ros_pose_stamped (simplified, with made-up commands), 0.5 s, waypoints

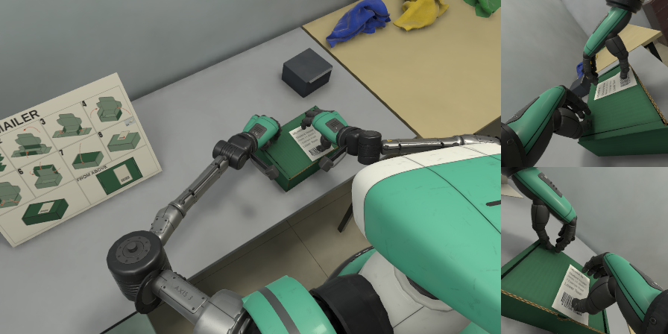R 493 -171 896, 35 -3 -94, 93 10 35, 57, tips 15 11 125, 21 83 126, 4 84 125, -13 84 121, -27 86 109. L 541 -66 888, 23 -35 -91, -40 81 -42, 6, tips 15 -37 123, 21 -58 126, 4 -58 125, -12 -58 122, -28 -61 109. Base. Camera 14 300 1777, 45 -26 -85, -47 -88 2
right_pose: {position: {x: 0.4933, y: -0.1705, z: 0.8956}, orientation: {x: 0.662, y: 0.728, z: 0.109, w: 0.142}}
right_gripper: {position: 0.0573}
right_thumb: {thumb_x: 0.0149, thumb_y: 0.0110, thumb_z: 0.1248}
right_index: {index_x: 0.0208, index_y: 0.0831, index_z: 0.1255}
right_middle: {middle_x: 0.0040, middle_y: 0.0836, middle_z: 0.1251}
right_ring: {ring_x: -0.0128, ring_y: 0.0839, ring_z: 0.1212}
right_little: {little_x: -0.0273, little_y: 0.0862, little_z: 0.1093}
left_pose: {position: {x: 0.5406, y: -0.0657, z: 0.8881}, orientation: {x: -0.226, y: 0.950, z: -0.204, w: 0.073}}
left_gripper: {position: 0.0058}
left_thumb: {thumb_x: 0.0153, thumb_y: -0.0371, thumb_z: 0.1235}
left_index: {index_x: 0.0213, index_y: -0.0579, index_z: 0.1257}
left_middle: {middle_x: 0.0038, middle_y: -0.0579, middle_z: 0.1249}
left_ring: {ring_x: -0.0125, ring_y: -0.0577, ring_z: 0.1217}
left_little: {little_x: -0.0279, little_y: -0.0606, little_z: 0.1093}
base: {forward: 0.0000, left: 0.0000, turn_left: 0.000}

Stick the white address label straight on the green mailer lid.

right_pose: {position: {x: 0.4848, y: -0.1453, z: 0.9011}, orientation: {x: 0.659, y: 0.723, z: 0.133, w: 0.159}}
right_gripper: {position: 0.0592}
right_thumb: {thumb_x: 0.0147, thumb_y: 0.0097, thumb_z: 0.1239}
right_index: {index_x: 0.0207, index_y: 0.0833, index_z: 0.1255}
right_middle: {middle_x: 0.0041, middle_y: 0.0838, middle_z: 0.1251}
right_ring: {ring_x: -0.0128, ring_y: 0.0832, ring_z: 0.1216}
right_little: {little_x: -0.0273, little_y: 0.0862, little_z: 0.1094}
left_pose: {position: {x: 0.5406, y: -0.0656, z: 0.8768}, orientation: {x: -0.226, y: 0.951, z: -0.200, w: 0.070}}
left_gripper: {position: 0.0193}
left_thumb: {thumb_x: 0.0143, thumb_y: -0.0240, thumb_z: 0.1263}
left_middle: {middle_x: 0.0038, middle_y: -0.0580, middle_z: 0.1249}
left_ring: {ring_x: -0.0125, ring_y: -0.0580, ring_z: 0.1217}
base: {forward: 0.0001, left: -0.0001, turn_left: 0.000}
